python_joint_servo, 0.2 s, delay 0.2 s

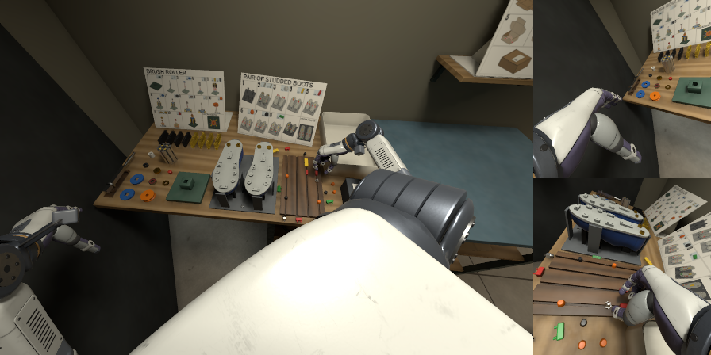R joints -25 42 42 92 85 -84 -47, 318 -521 79, -12 25 -96, 91 42 0, 13, tips 15 27 124, 15 67 125, 6 43 74, -10 40 66, -21 39 60. L joints 19 18 -10 135 12 -102 28, 497 197 253, 18 -9 -98, -98 -8 -18, 96, tips 15 12 123, 21 -106 124, 4 -106 125, -13 -107 122, -28 -104 102. Torso joints 817. Base. Head -40 54. Camera 106 -47 670, 45 -37 -81, -64 -77 0
right.servo_j([-0.445, 0.725, 0.736, 1.613, 1.488, -1.473, -0.828])
right.gripper.move(0.013)
right.move_thumb(0.015, 0.027, 0.124)
right.move_index(0.015, 0.067, 0.125)
right.move_middle(0.006, 0.043, 0.074)
right.move_ring(-0.010, 0.040, 0.066)
right.move_little(-0.021, 0.039, 0.060)
left.servo_j([0.332, 0.315, -0.175, 2.353, 0.213, -1.788, 0.481])
left.gripper.move(0.096)
left.move_thumb(0.015, 0.012, 0.123)
left.move_index(0.021, -0.106, 0.124)
left.move_middle(0.004, -0.106, 0.125)
left.move_ring(-0.013, -0.107, 0.122)
left.move_little(-0.028, -0.104, 0.102)
torso.move(0.817)
base.move(0.000, 0.000, 0.000)
head.move(-0.689, 0.948)

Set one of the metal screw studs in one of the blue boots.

right.servo_j([-0.406, 0.736, 0.684, 1.523, 1.499, -1.476, -0.903])
right.gripper.move(0.014)
right.move_thumb(0.015, 0.026, 0.124)
right.move_index(0.016, 0.067, 0.125)
right.move_ring(-0.010, 0.040, 0.067)
left.servo_j([0.333, 0.315, -0.176, 2.352, 0.213, -1.787, 0.481])
